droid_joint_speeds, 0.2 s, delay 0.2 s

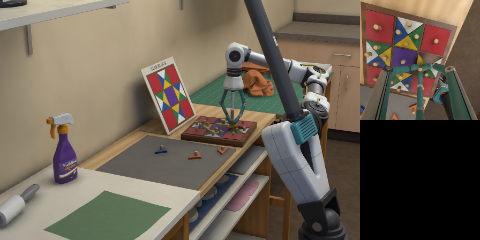R joints 139 75 -93 103 -80 107 34, 548 -372 822, 0 0 -100, -100 7 0, 7, tips 0 -9 198, 9 5 199, -8 5 199. Torso joints 73. Base. Camera -508 1644 1590, 52 -79 -32, -84 -55 0

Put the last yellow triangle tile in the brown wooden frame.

[0.00, 0.01, 0.00, 0.01, 0.00, 0.00, 0.00, 1.00, 0.000, 0.000, 0.000, 0.000, 0.000, 0.000, 0.000, 0.000, 0.000, 0.000, 0.000, 0.000, 0.00]
